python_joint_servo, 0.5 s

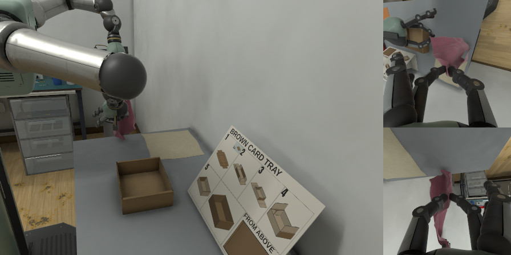R joints 87 47 -114 132 -27 -15 -14, 383 3 179, 12 66 -74, -99 14 -3, 0, tips 0 -7 147, 23 78 145, 0 10 148, -23 87 141. L joints 112 60 -103 129 -63 21 74, 424 149 313, 0 -43 -90, 1 90 -43, 0, tips 0 10 146, 23 -89 140, 0 -8 148, -23 -78 145. Torso joints 793. Base. Camera 228 -1029 670, 39 80 -45, 91 -40 8
right.servo_j([1.512, 0.825, -1.987, 2.303, -0.473, -0.269, -0.250])
right.gripper.move(0.000)
right.move_thumb(0.000, -0.007, 0.147)
right.move_index(0.023, 0.078, 0.145)
right.move_middle(0.000, 0.010, 0.148)
right.move_ring(-0.023, 0.087, 0.141)
left.servo_j([1.959, 1.051, -1.803, 2.253, -1.093, 0.358, 1.299])
left.gripper.move(0.000)
left.move_thumb(0.000, 0.010, 0.146)
left.move_index(0.023, -0.089, 0.140)
left.move_middle(0.000, -0.008, 0.148)
left.move_ring(-0.023, -0.078, 0.145)
torso.move(0.793)
base.move(0.000, 0.000, 0.000)

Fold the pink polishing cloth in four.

right.servo_j([1.702, 0.715, -1.961, 2.284, -0.724, -0.174, -0.029])
right.move_thumb(0.000, 0.005, 0.141)
right.move_index(0.023, 0.079, 0.145)
right.move_middle(0.000, -0.007, 0.141)
left.servo_j([1.941, 1.097, -1.819, 2.267, -1.073, 0.295, 1.613])
left.move_thumb(0.000, -0.002, 0.142)
left.move_middle(0.000, 0.009, 0.141)
